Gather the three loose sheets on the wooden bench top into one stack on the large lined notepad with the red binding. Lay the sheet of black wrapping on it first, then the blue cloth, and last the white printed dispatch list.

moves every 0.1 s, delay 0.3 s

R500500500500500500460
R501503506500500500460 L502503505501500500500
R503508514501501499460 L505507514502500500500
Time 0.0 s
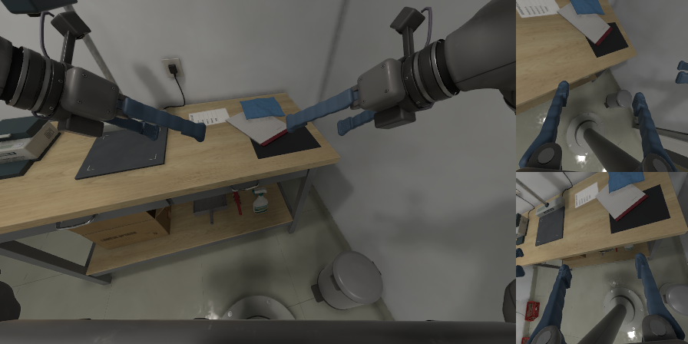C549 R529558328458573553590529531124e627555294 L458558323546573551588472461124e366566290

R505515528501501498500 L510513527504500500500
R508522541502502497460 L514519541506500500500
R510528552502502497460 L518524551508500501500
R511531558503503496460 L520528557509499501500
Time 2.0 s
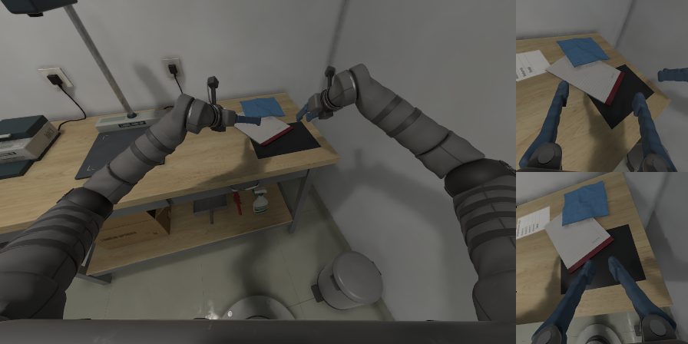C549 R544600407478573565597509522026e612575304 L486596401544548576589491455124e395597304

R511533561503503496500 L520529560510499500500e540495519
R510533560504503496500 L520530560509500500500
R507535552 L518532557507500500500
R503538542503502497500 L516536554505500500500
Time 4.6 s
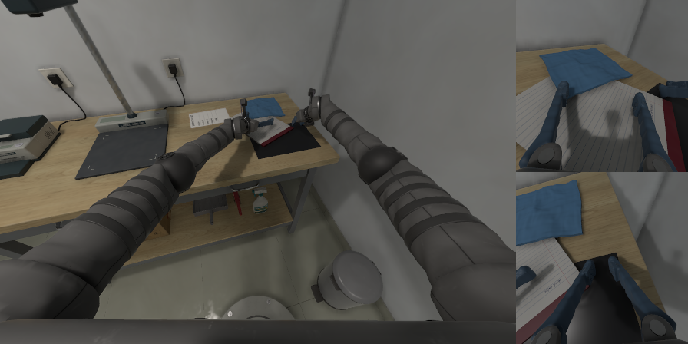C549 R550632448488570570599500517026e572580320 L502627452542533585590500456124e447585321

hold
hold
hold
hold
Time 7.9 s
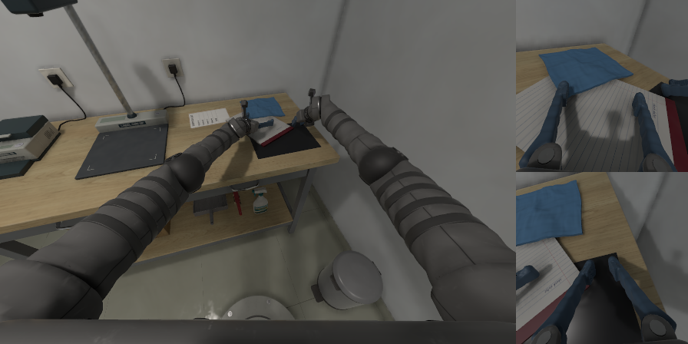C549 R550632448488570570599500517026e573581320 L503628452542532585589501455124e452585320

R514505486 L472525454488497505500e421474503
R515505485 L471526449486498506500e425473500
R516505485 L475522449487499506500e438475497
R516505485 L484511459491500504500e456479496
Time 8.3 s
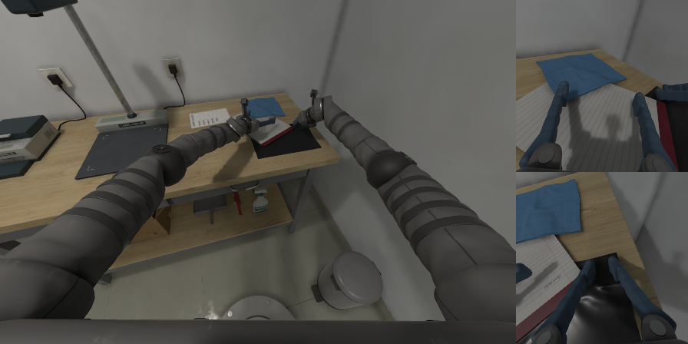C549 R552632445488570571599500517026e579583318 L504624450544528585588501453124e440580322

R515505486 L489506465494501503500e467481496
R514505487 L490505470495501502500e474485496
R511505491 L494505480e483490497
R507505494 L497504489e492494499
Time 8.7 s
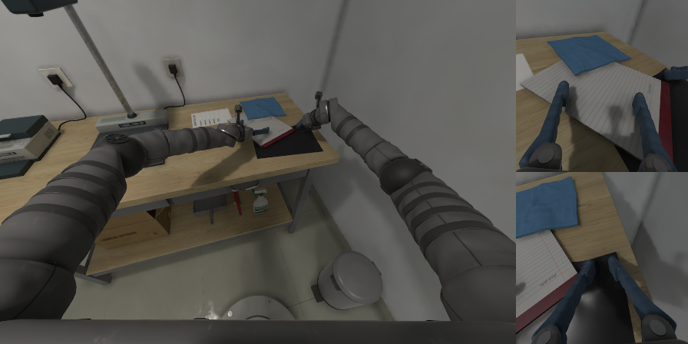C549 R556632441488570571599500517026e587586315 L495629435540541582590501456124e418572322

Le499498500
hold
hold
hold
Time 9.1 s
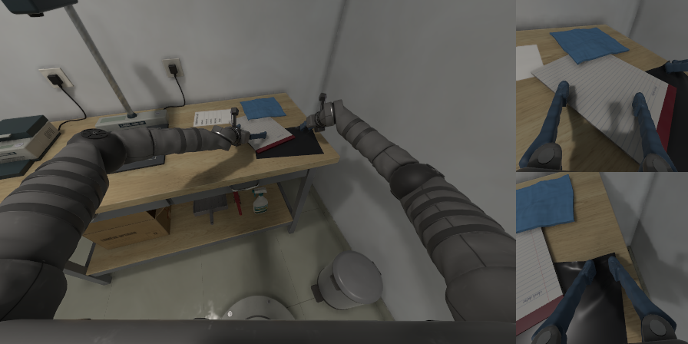C549 R559632438488570571599500517026e592587312 L492630427540544580589500455124e411569321

hold
hold
hold
hold
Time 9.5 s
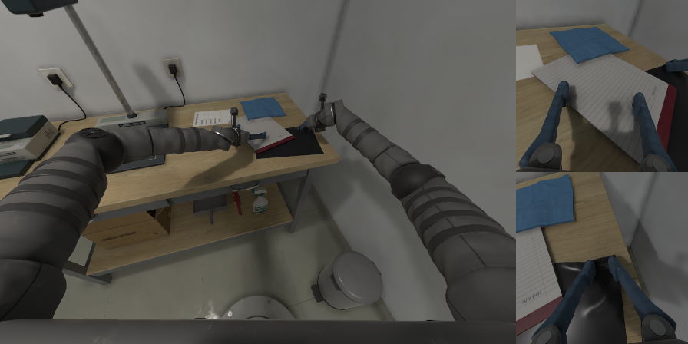C549 R559632438488570570599500517026e592587312 L492630427540545580589500455124e411568321

hold
hold
hold
hold
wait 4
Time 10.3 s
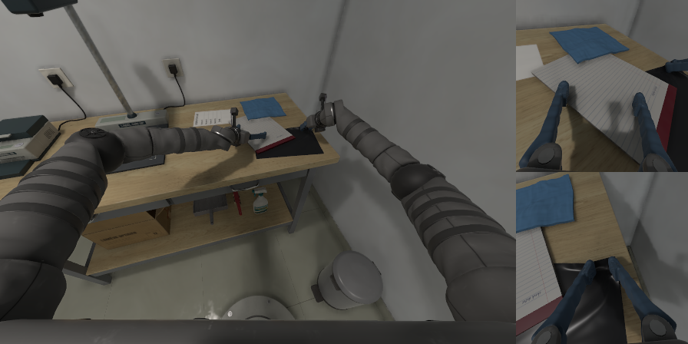C549 R559632438488570570599500517026e592587312 L492630427540545580589500455124e411568321

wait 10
R503505500499501500500 L501494500
R503505500499503500500 L499485501499500501490
R503505500499504500500 L489474507499496501460
R503505500499505500500 L477469515498492501460
R503505500499506500500 L460478522497487501460
R503505499499507500500 L449488528496484501460
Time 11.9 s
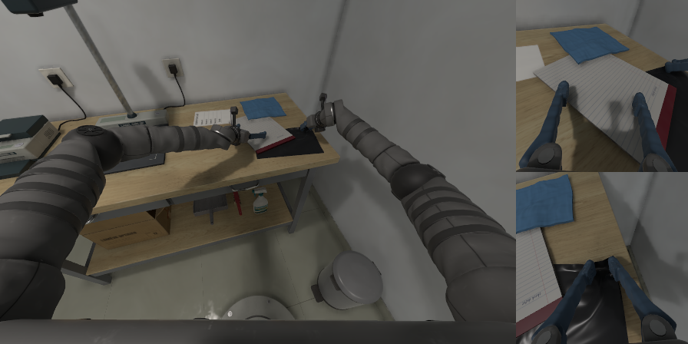C549 R559632438489570571599500515026e592587312 L492628427540545580589500455124e411567321

R502505499499507500500e498497502 L442498531495482501500
R502505499499507500500e499495502 L439501532495481501500
R502505499499506500500e499494503 L438502532495481501500
R502505499499505500500e499495502 L438502531495481500500
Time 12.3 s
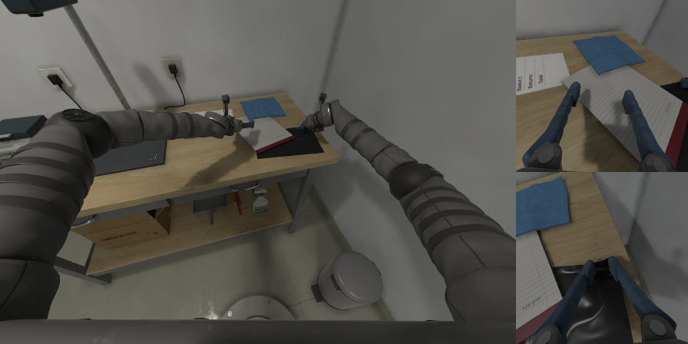C549 R560632438494570571600500508026e592587313 L477621435526549583596500471080e410557322

Re499496502 L438502531495481501500
L440503531495481501500
L451510529496484501500
L463518527497488501500
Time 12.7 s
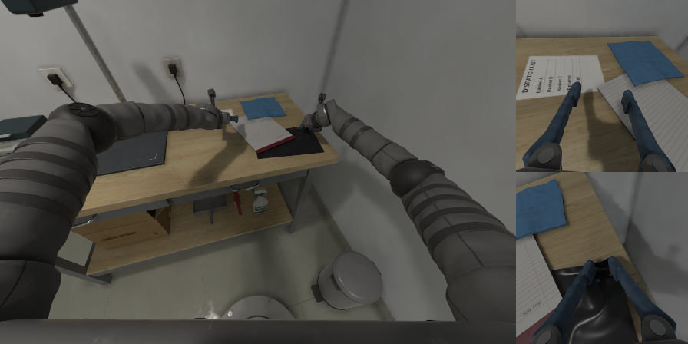C549 R560632438497570571600500503026e592585313 L459622444510553584599499489080e413555322

L478524521
L489525515500496500500
L496522508
L499518504
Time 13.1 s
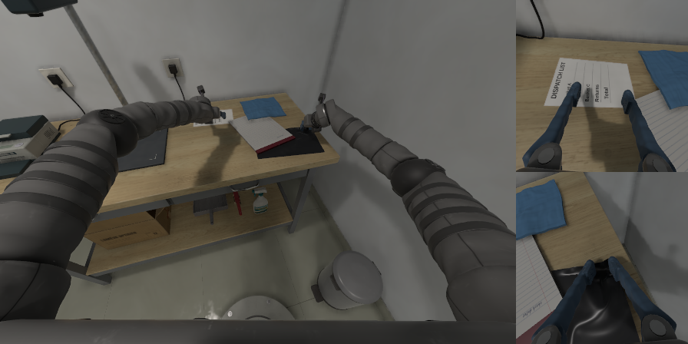C549 R560632438498570571600500503026e592584313 L443625454496557582600500505080e422559324

L500512502
hold
hold
hold
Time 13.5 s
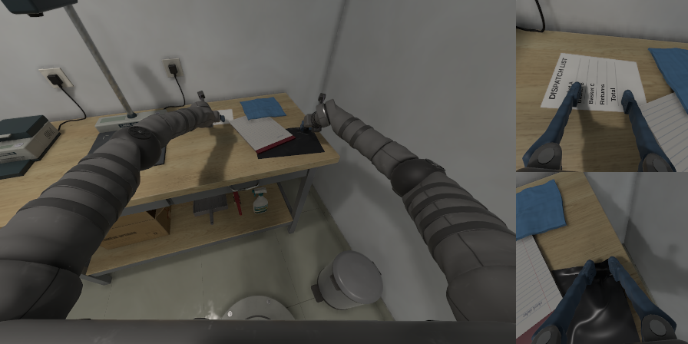C549 R560632438498570571600500503026e592584314 L441631456494557582600500508080e431570325

L501506499499500500500
hold
hold
hold
R501496500
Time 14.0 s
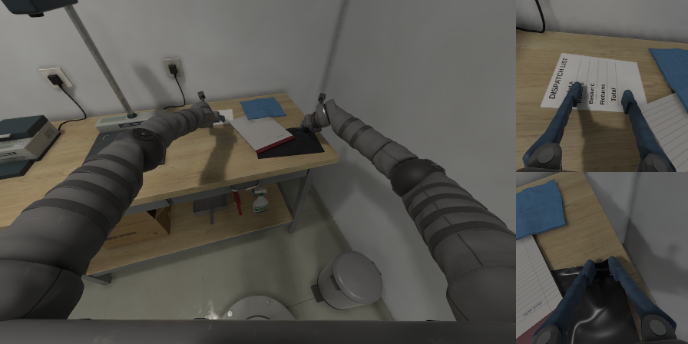C549 R560632438498570571600500503026e592584314 L441632457494557582600500508080e432571325

R499487498499500500514e506486502 L500507499
R487480492499497500500e510483502 L494507497
R471477485499493500500 L488507493499501500500
R456485477498489499500 L481507490e466493497
R447492472497487499500 L477507488499501500500
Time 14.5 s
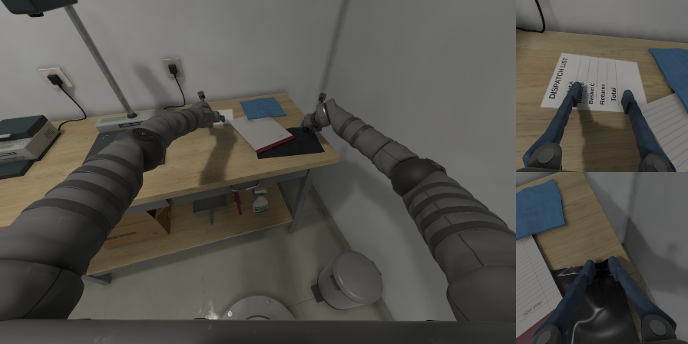C549 R560631437498571571600500503026e592583314 L441632457494557582600500508080e431570324

R442498469497486499500 L475507487499501500500
R443500469497486500500 L476507487
R449502472497487500500 L475507487499502500500
R458505477497489500500 L476507487
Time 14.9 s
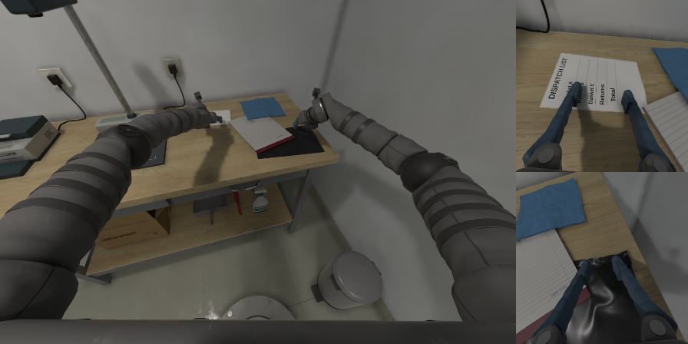C549 R548625431492572569599499512040e595580314 L437632455494557582600500507080e423568324

R471509484 L476507488
R482513490499496500500 L479507489499501500500
R491516495 L484507492
R497517499
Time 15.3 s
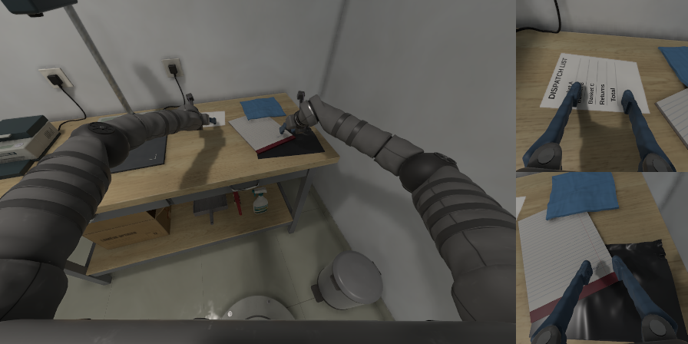C549 R530626421482574565596499527040e594580314 L429632451496557582600500505080e411565321

R499512501
R500507501
R500506500499500500500 L498507498
hold
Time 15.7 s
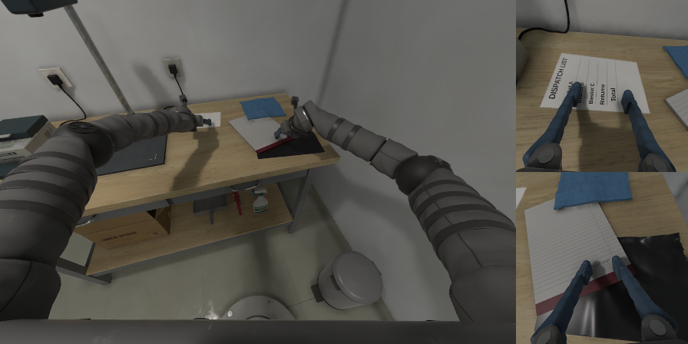C549 R527630419480574564596500530040e593582314 L425632449497557582600500504080e407564320

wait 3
L498497497
L500486496499500500540
L510472495501502500540
L525462496502505499540
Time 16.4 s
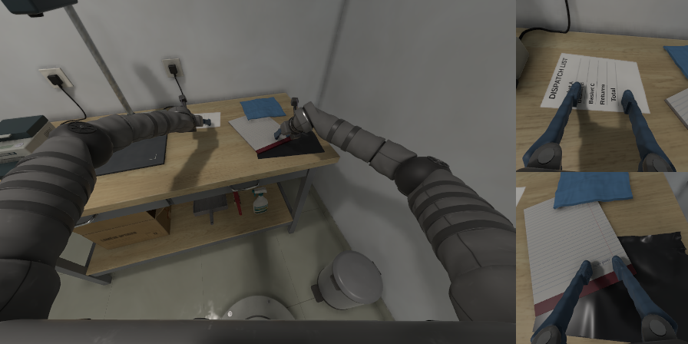C549 R527630420480574564595500530040e593583314 L424632449497557582600500504080e406564320

L543471496504508499538
L557483498505511499500
L568495499507513499500
L572499500507514498500
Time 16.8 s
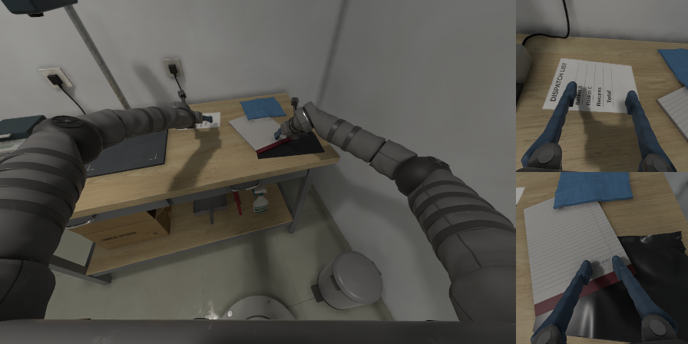C549 R527630420480574564595500530040e593583313 L427625447498556583600500502109e403559319

L572501500508514498500
L573502500507514498500
L572502500508514498500
L573502500508514498500
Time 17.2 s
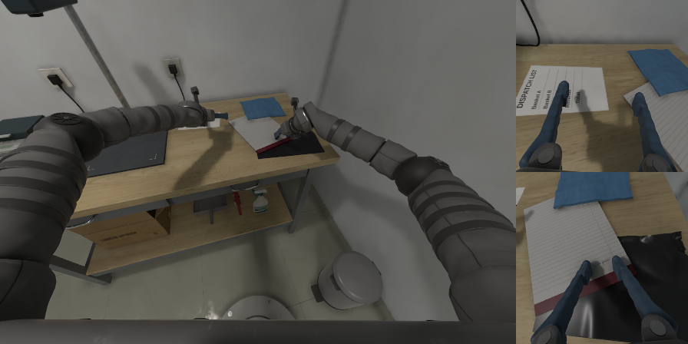C549 R527630420480574564595500530040e593583313 L446621447509551586599499490123e406560320

L572502500508514498500
L571502500507513498500
L570502500507513498500
L566503500507512498500
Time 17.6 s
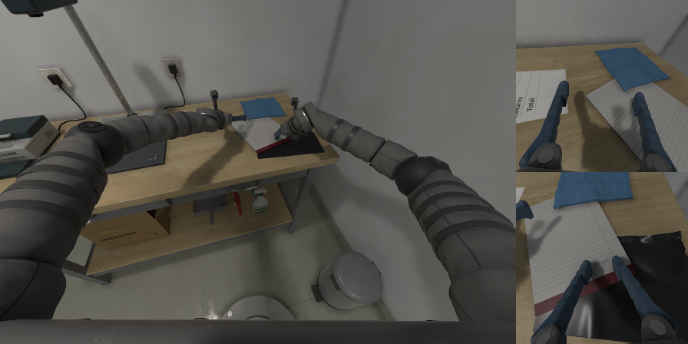C549 R527630420480574564595500530040e593583313 L473621446526542587596499472123e416568323

L553504503506510499500
L539508507504507499500
L523512512
L514514515
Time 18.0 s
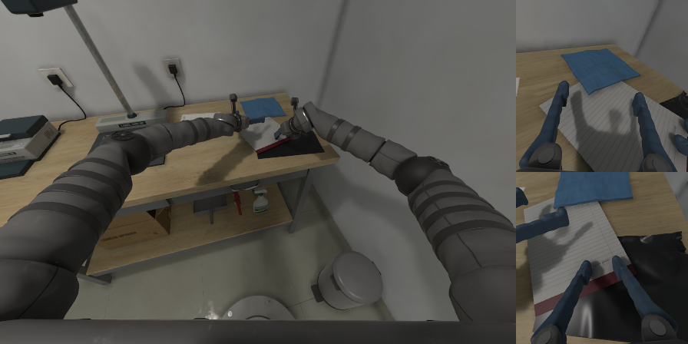C549 R527630420480574564595500530040e593583313 L493621446537536585592499460123e426573323

L506515512
L503513508
L501512505
L500511503
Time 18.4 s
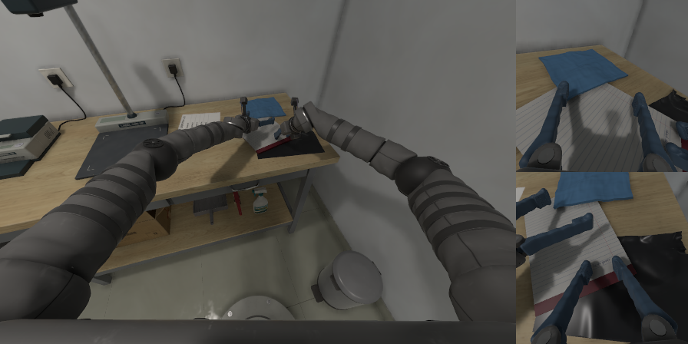C549 R527630420480574564595500530040e593583313 L503625449543533584589500454123e440578323

L500509502
L500505501
L500505500500500500500
hold
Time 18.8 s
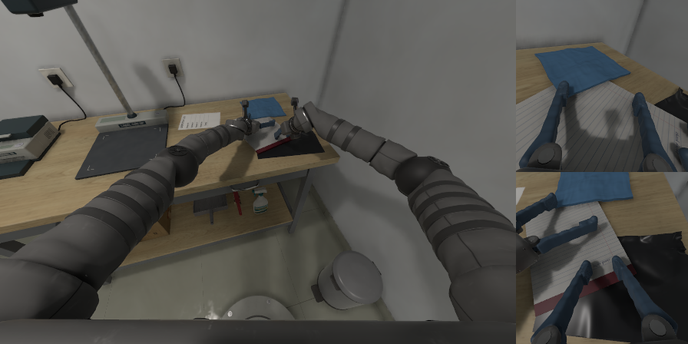C549 R527630420480574564595500530040e593583314 L504629451543533584589500454123e452582321

hold
hold
hold
R500507500 L500505499
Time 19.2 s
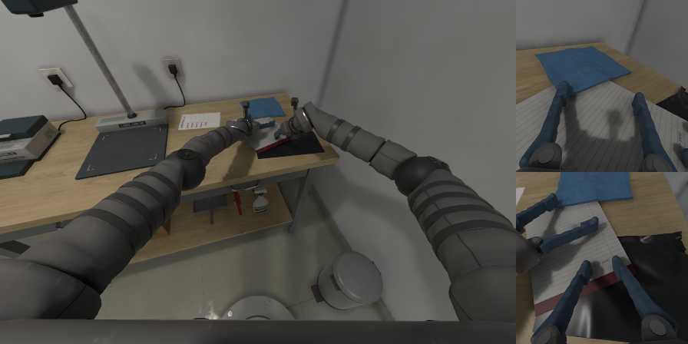C549 R527630420480574564596500530040e593583314 L504629452543532585589501455123e454582320

R500508499 L499506499
R500509499 L499507498
R499510498 L499509497
R498510495 L498511495
R498510492 L497510492
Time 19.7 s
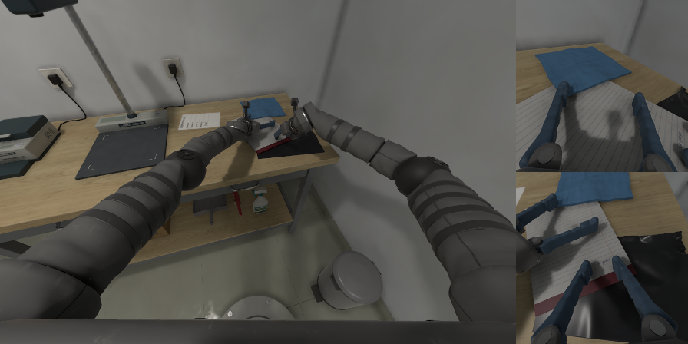C549 R527630420480574565596500530040e593583314 L504629452543532585589501454123e454583320

R497510491 L497510491
R496510488 L496509488
R494510484 L494510484
R493510480 L492509479
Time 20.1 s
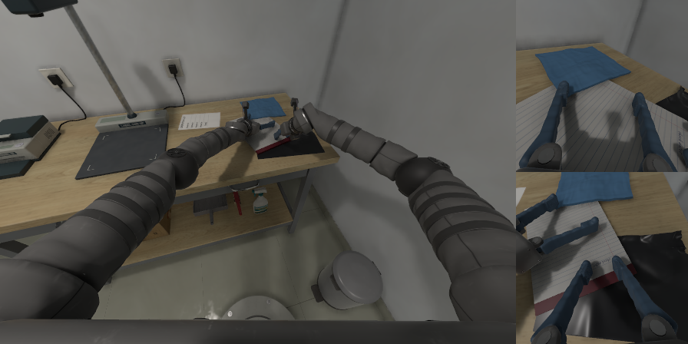C549 R527630419480573565596500530040e594583313 L504629451543531585589501454123e450583321

R491510475 L490509474e451517492
R490510472 L489509472e453518490
R490510471 L489509470e456518488
R490510470 L489509470e460516487
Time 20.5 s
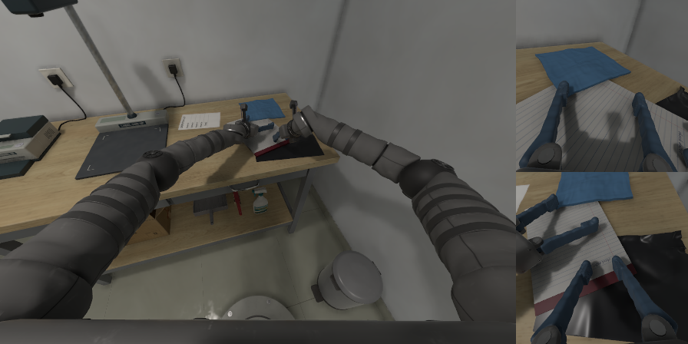C549 R525630414480573565596500529040e596584312 L502629446543531585589501454123e437584322

R490510470 L489509470e463514487
R490510470 L489508470e466513486
R490510472 L489509471
R491510474 L490508474
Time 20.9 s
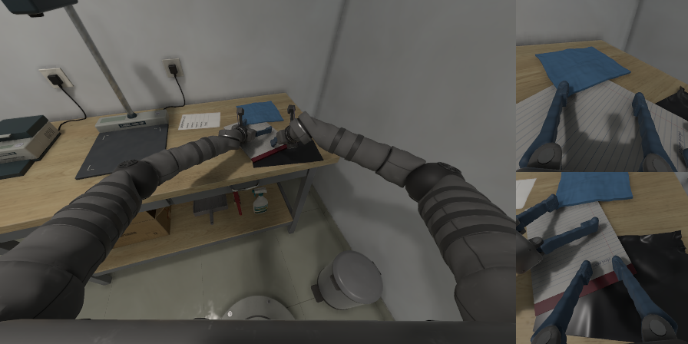C549 R521630404480573565596500529040e599584310 L499629436543531585589501454123e420590318

R494510482 L493508482
L496508489
hold
hold
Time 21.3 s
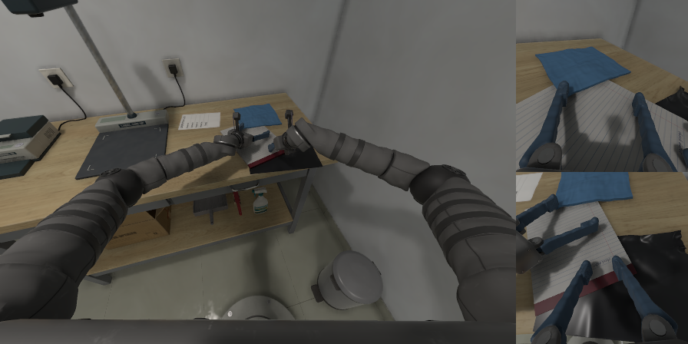C549 R519630397480573565596500529040e601585309 L496629429543531585589501454123e412593315

hold
hold
hold
R500502498 L499499498
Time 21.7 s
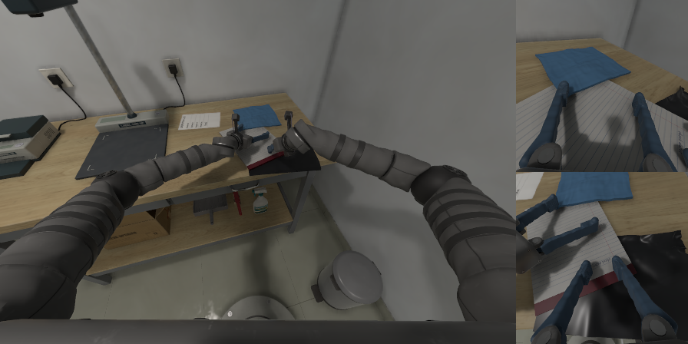C549 R518630396480573565596500529040e601585309 L495629428543531585589501454123e410593313

R500494498 L499490498
R500493498 L499488498e493476507
R500493499 Le494467511
Le498462513
Le501461513
Le504461513
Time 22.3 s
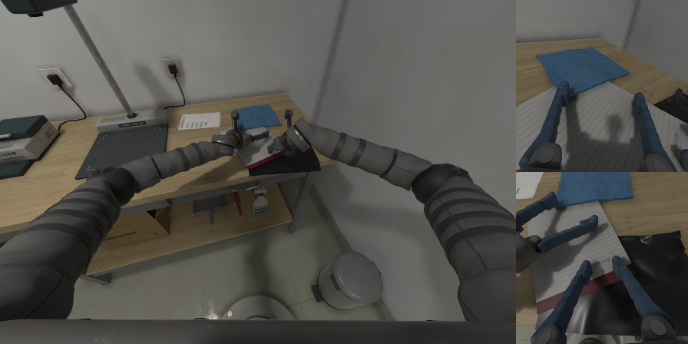C549 R518629395480574564596500530040e602584309 L495627427543532584589501454123e409591314

L500499500e507460512
Le510460512
Le513460511
Le516461510
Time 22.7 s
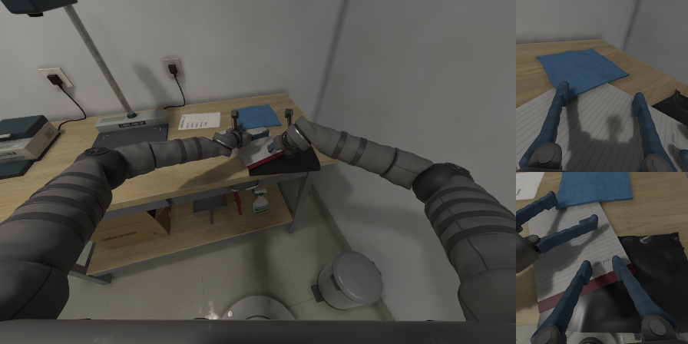C549 R518628395480574564595500530040e602583309 L495626427543532584589500454123e409576319

Le520461509
Le523462509
Le527462508
Le530464506
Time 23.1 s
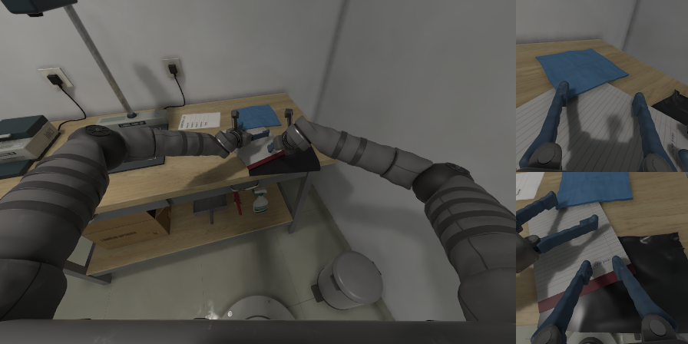C549 R518628395480574564595500530040e602583309 L495626427543532584589500454123e414564322

R503497501500500500496 L501496500499501501500e531463505
R514489505500501500500 L508486499497505503500e525461502
R528484510499503500500 L517479498494509506500e519463499
R544488515499504500500 L527483497491513508500
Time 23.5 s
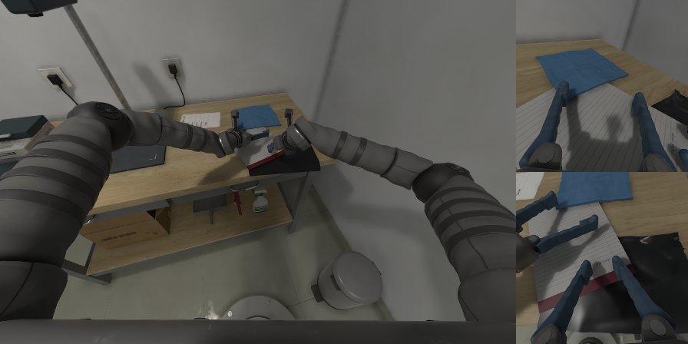C549 R518628395480574564595500530040e602583309 L495626427544532584589500454123e423552324

R554496518498505500500 L533493495489516510500
R557503519498506499500 L536501494488518511500
R553505518499506499500 L536504494488519511500
R543507515499505499500 L535505494488519511500
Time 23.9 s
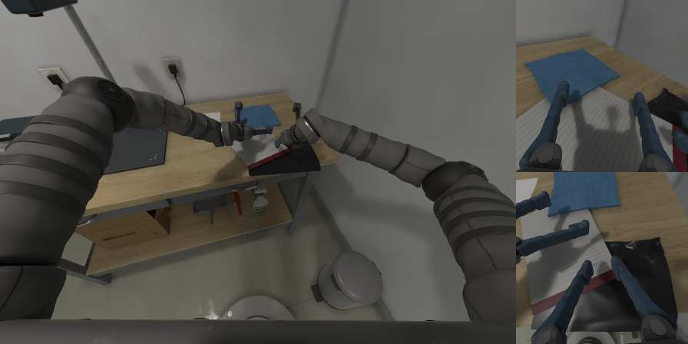C549 R527624398482575564596500527036e605581308 L501621426550540577583502445123e427544324

R531511511 L533506494488518511500
R518514506 L532506494488518511500
R509516503500501500500 L530507493489517509500
R504517501 L526509493490515507500
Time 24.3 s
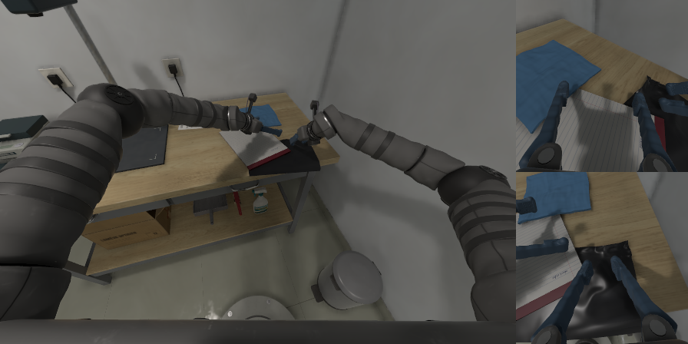C549 R544626403487576563598500521036e611580303 L513622424558556559570504428123e430547325

R501516500 L520512494493511505500
R500511500 L512515496495507503500
L507518497
L503519499499501501500
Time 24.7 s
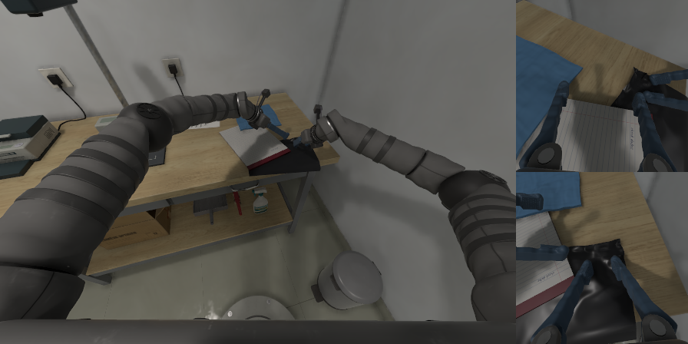C549 R547631404487576563598500520036e612582302 L522624422561568541555501417123e441557326

L501518500
L500512501
hold
L500503500500500500500
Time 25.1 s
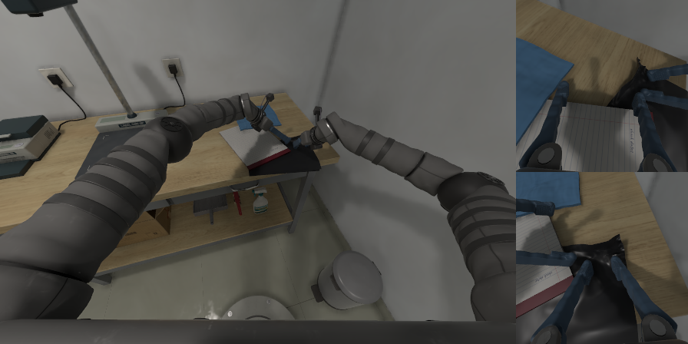C549 R547632405487576564598500520036e612583302 L525630421561571536551500414123e450563325

hold
hold
L500500501
hold
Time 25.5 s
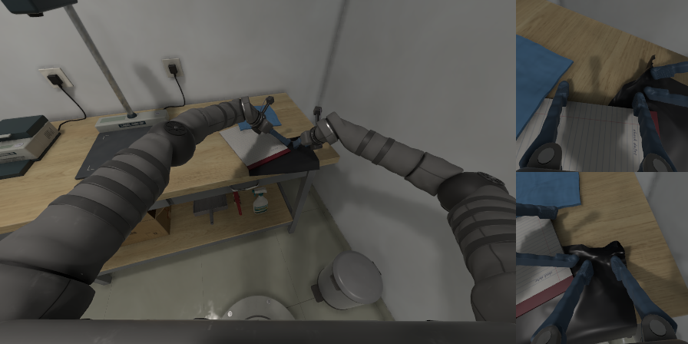C549 R547632405487576564598500520036e612583302 L525632421561571536551500414123e451566324

hold
hold
R500506500 L495500499
L490500497500498500500
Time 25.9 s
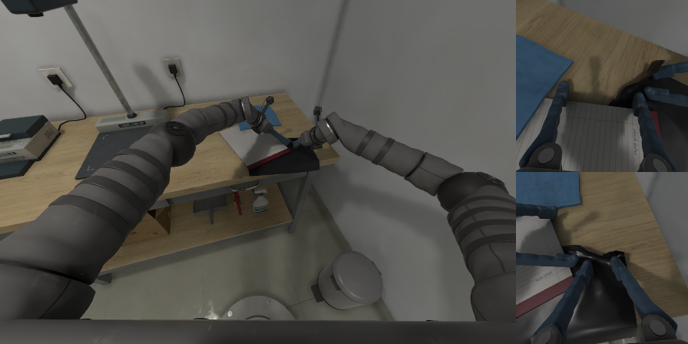C549 R547632405487576564598500520036e612583302 L525632422561571536551500414123e451566324

R500507500 L480500497500495500500
L473500496500492500500
L466500496500490500500
L462501496500489500500
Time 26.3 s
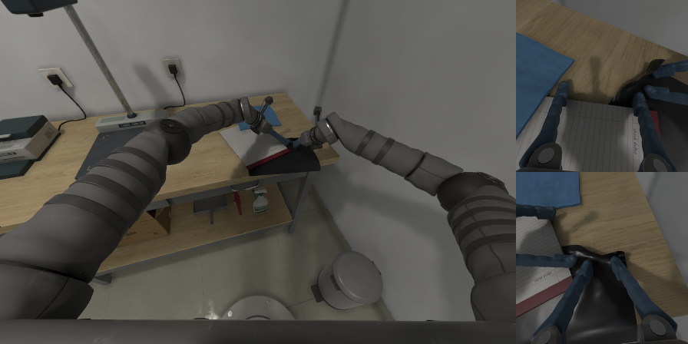C549 R547632405487576564598500520036e612583302 L523632421560571537552500415123e449565325

L459501496499488500500
R501507500 L458501496499487500500
R505507504 L458501496499487500500
R511507508 L458501496499487500500
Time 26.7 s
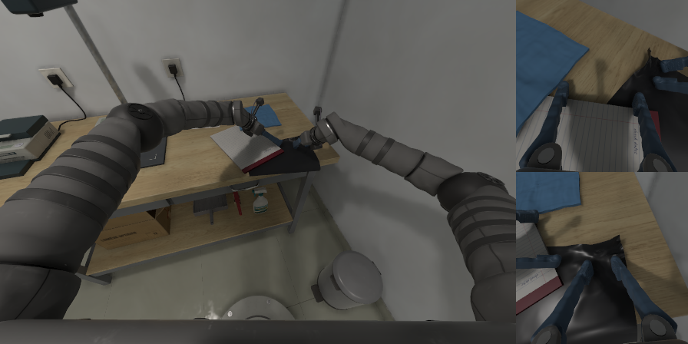C549 R547632405487576564598500520036e612583302 L513632420556570544561501421123e436557326

R516507512 L458500496499488500500
R519507513 L459500496500488500500
R518507512 L464500496500490500500
R516507511 L470500496500491500500e495479495
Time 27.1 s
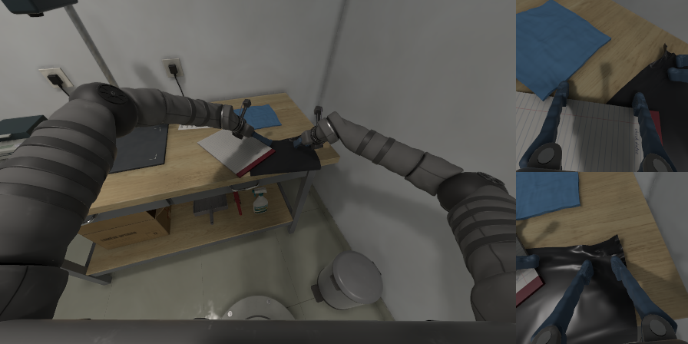C549 R548632406487576564598500520036e612583302 L499632419549570551572500431123e428547325

R514507509 L474501497499492501500e493486496
R513507508 L476501497499493501500e490490496
R513507508 L477500497499493500500e487493496
R514507509 L477501497499493500500e484496496
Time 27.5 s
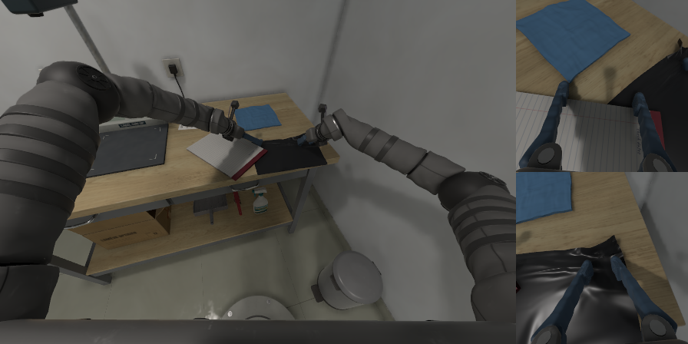C549 R553632410487576564598500520036e613583302 L488632417543570557580500439123e424538323

R513507509 L477501497500493500500e479500495
R515507510 L476500497500493500500e471507494
R516507511 L477500497500493500500e467511494
R513507509 L482499498500494500500e473510495
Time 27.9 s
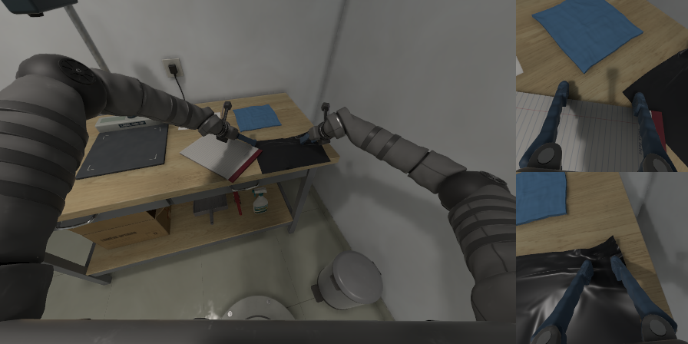C549 R557632413487576564598500520036e612582302 L479632416538571559584500446123e419535321

R509507505 Le485507497
hold
L499500501
hold
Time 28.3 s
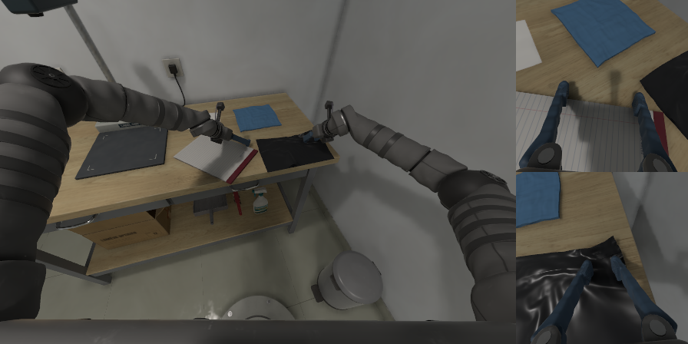C549 R561632416487576564598500520036e612582302 L473632415534571562588500452123e410538320

hold
R501496500 L500490501
R501484500 L502479500500500500460e494490496
R501464503501499500500 L509466497500496500460e491488494
R500445507503496501500 L517461491499492500460e492490495
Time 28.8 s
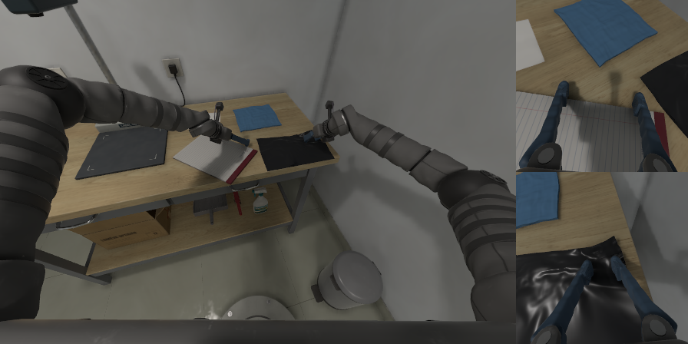C549 R561632416487576564598500520036e612582302 L473632415534571562588500452123e410539320

R500441516506492502500 L530470484499486500500e501499500
R500446523508488503500 L539484479498481500500e515504506
R499458525509487503500 L546496474498477500460
R499470522508489503500 L548501473498475500460
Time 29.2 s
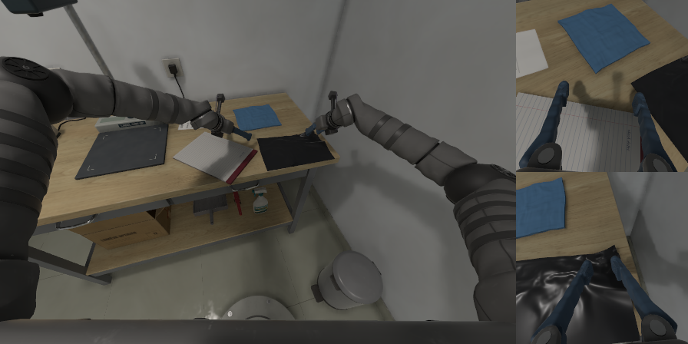C549 R561621417485575565598500522036e613578303 L476622414530571563590500457118e408535318

R500483514506493502500 L549503471498475500460
L549504471498475501460
R500498502 L549505471498475501460
L548505472498476501481
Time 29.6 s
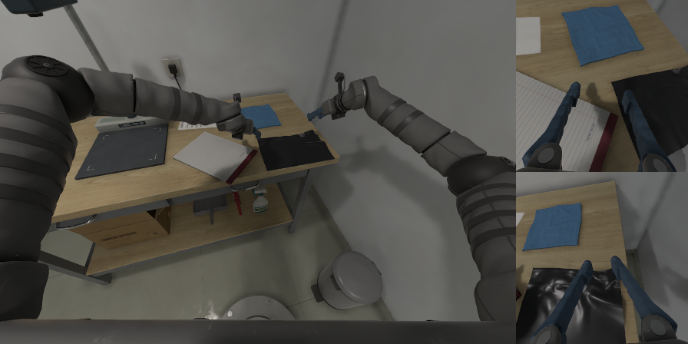C549 R561607424474568568594500535036e613574304 L490620406514573567598499480082e416536321

L541512478498478501500
L532520486498482500500
L519526496
L509527503
